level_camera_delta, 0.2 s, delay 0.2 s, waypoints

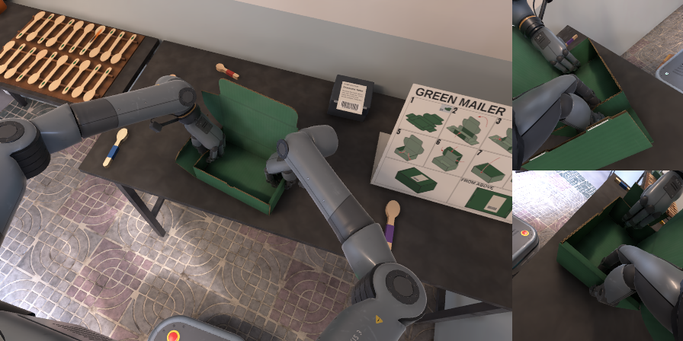R 79 847 408, 20 97 -14, -90 23 37, 4, tips 16 36 122, 24 57 122, 6 56 123, -13 53 120. L -137 837 494, -10 99 -4, -90 -7 43, 0, tips 16 -40 123, 24 -52 123, 6 -54 125, -13 -50 120. Base. Camera 1659, 0 88 47, 100 0 0

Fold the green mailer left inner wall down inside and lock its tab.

R502508500494500491496t503531484i499483492m500493497r501495498 L498500498500500500500t509465481i499518491m500516492r500501500 B500500500
